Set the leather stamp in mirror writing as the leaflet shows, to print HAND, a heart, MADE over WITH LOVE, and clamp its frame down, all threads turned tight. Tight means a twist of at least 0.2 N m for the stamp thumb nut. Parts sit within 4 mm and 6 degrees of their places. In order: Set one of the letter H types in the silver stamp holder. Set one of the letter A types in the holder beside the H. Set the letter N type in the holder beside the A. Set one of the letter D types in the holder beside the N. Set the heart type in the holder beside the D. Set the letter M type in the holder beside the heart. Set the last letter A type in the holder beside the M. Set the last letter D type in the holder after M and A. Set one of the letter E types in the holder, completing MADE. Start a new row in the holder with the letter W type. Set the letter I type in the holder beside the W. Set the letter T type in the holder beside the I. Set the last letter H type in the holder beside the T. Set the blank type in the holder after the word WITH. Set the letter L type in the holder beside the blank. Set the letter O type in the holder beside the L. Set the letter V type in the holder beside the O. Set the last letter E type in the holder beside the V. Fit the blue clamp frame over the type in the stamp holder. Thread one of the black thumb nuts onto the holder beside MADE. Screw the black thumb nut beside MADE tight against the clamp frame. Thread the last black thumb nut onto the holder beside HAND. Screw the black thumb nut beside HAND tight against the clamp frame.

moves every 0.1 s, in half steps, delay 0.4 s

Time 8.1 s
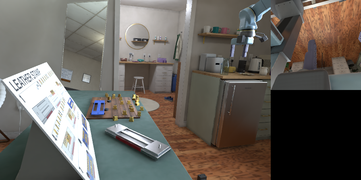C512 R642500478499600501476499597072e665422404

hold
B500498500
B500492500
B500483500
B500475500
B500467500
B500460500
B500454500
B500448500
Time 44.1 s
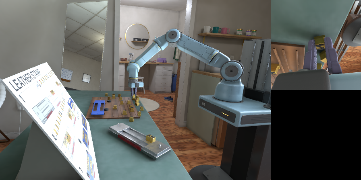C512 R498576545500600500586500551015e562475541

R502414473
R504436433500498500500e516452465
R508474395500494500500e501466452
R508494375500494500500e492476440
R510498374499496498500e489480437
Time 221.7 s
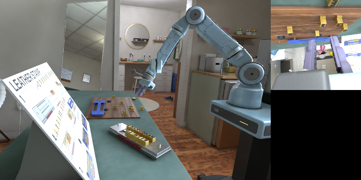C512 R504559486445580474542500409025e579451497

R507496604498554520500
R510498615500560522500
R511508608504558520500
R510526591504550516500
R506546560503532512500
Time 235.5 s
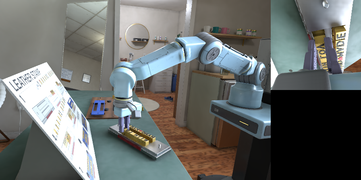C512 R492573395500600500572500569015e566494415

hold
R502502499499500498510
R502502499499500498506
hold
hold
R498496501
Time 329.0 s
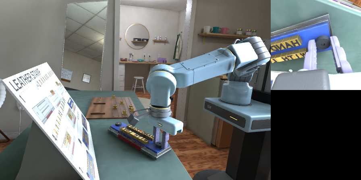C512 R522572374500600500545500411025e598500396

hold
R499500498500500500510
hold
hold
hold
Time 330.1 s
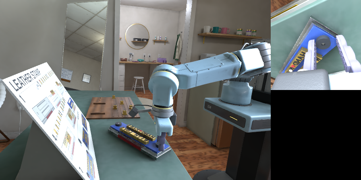C512 R524572375500600500499500400035e601503394

R484498494499384498500
R488500488499384498500
R490500487500382500500
R493498483500382500500
R496500484499382498500e478492516
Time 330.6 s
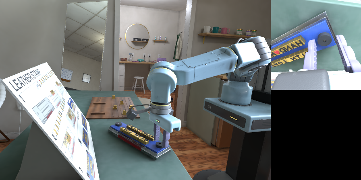C512 R521570374500600500566500425035e597497397

R500500485499382498500e484492513
R506500484502382499500e485486515
R508500484500384500500e486484514
R510500487499382498500
R516500491500382500500
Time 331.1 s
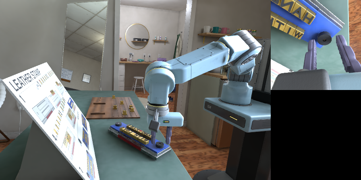C512 R520570370500600500596500526035e591493402

R515500494500382500500
R518500497502380499500
R516500502502382499500
R518498506499382498500
R516500508499382498500
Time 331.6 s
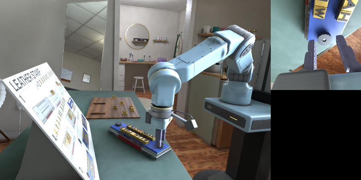C512 R523570367500600500520500598035e588488406

R514502512499382498500e488476522
R510500513500382500500
R505498517500382500500
R502498516499382498500
R501500517499384498500
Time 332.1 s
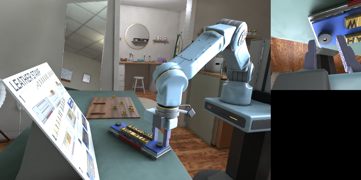C512 R527570369500600500421500561035e584480413

R495500515500386500500
R493500514500388500500
R490500513499388498500
R488502512499388498500
R483504507499390498500
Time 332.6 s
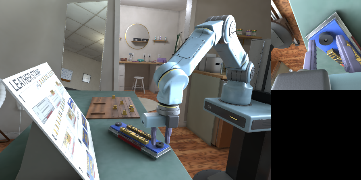C512 R527570373500600500410500457035e578476421

R484508502499392498500e478516520
R486508502500396500500
R487508499500402500500
R488504498499436498500
R496504500499476498500
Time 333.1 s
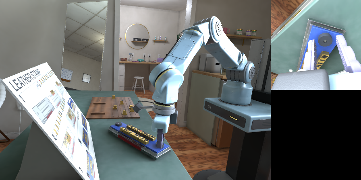C512 R524571376500600500491500400035e570479429

hold
hold
R502500495
R503500492500500500465
R504502494
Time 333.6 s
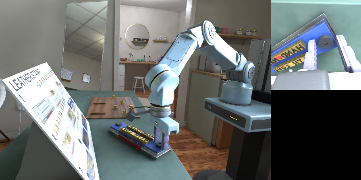C512 R522572376500600500539500408035e567482431

hold
hold
hold
hold
R501500502500508500500
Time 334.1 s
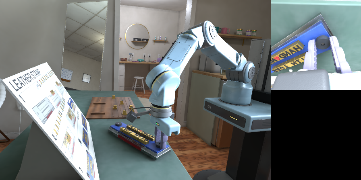C512 R522572375500600500539500408024e567482430

R505500502501544502500
R510502502501582502500
R512502502500600500500
R511502500502606499500
R512502497503610501500
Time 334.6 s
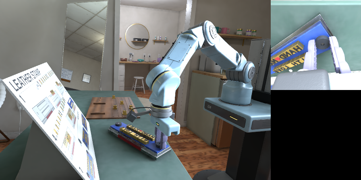C512 R523572375500600500526500403023e568481430

R511502495503614501500
R510502494503614501500
R508502494502614499500
R506502493502616499500e531504465
R505502491502618499500
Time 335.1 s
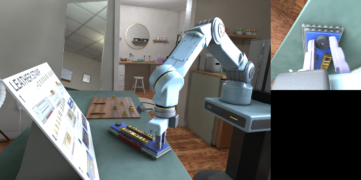C512 R525572374500600499434500425023e574479424

R502502490503620501500
R501502491503620501500
R497502493502622499500
R495502493502622499500
R494502496502620499500
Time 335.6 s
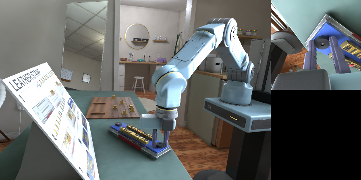C512 R526572371500600499403500523023e581480416

R492502497502620499500
R493502499503620501500
R492502501503620501500
R493502503500622500500e518526475
R493502505500620500500
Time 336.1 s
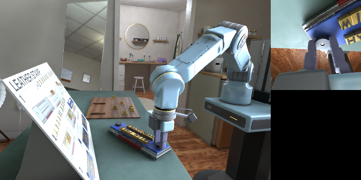C512 R524572369500600499478501597023e586485409

R494502507500620500500
R497502508500620500500
R498502510500622500500
R499502509500620500500
R502502510501620502500
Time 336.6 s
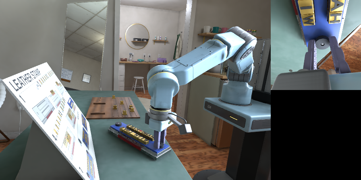C512 R521572370500600500577500563023e590491404

R504502509501620502500
R506502508501618502500e528526478
R509502507501620502500e529530475
R510502504501618502500e528528478
R510502502501616502500e528530479
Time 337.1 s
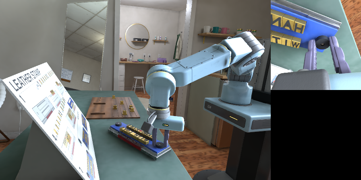C512 R521573373500600500591500458023e594496399

R509500501501600502500
R504500500501558502500
hold
hold
R500500500501500502512
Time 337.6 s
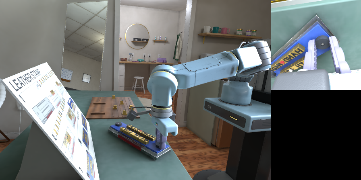C512 R524573374501600499508499400023e601503394

hold
hold
hold
hold
R499496503
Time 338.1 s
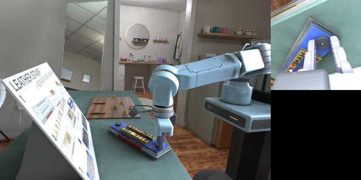C512 R524573374500600500500500400035e602504393

R499490507
R494488507500466500500
R489490500501420497500
R485494495501396497500
R484498494500388500500
R487498490500388500500
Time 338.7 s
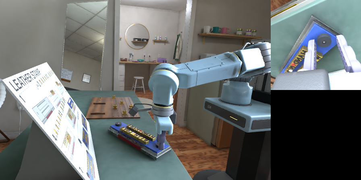C512 R523571375500600500510500400035e601502394

R490500487499388498500e477488518
R494500485499388498500
R498500484499388498500
R500498485500388500500
R503500486500390500500
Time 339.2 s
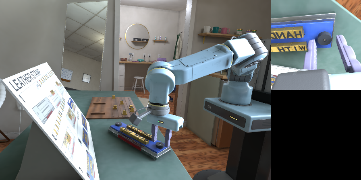C512 R520570373500600500590500457035e594496399

R506502484499390498500
R510500487499388498500
R513500490500388500500
R514500492500386500500e498482510
R516500496502388499500
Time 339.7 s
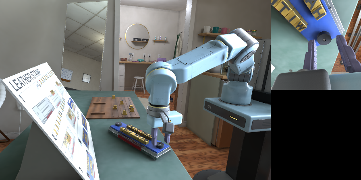C512 R520570369500600500582500557035e589492404

R517500499502390499500
R516498502499390498500
R515500505499386498500
R514500507500388500500
R514500512500388500500
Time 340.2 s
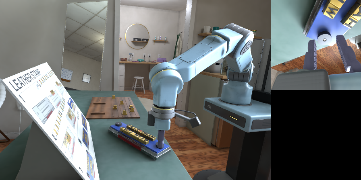C512 R524570367500600500491500600035e587486407

R511498515499388498500
R507500517499388498500
R502500514500388500500
R500500515500388500500e481488527
R495500515499390498500e479492528
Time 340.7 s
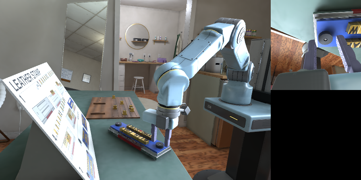C512 R527570370500600500409500541035e583479415

R494500516499388498500
R488502514499388498500
R489506509500390500500
R486508508500390500500
R484508504499392498500
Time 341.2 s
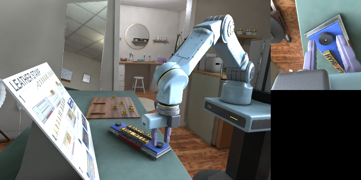C512 R527570374500600500420500441035e576476423

R488506503499422498500
R496504500500464500500
R500500500500492500500
hold
hold
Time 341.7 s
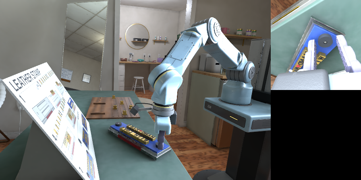C512 R523572376500600500501500400035e569479430

R500502496
R499504492500500500465
R500504494
hold
hold
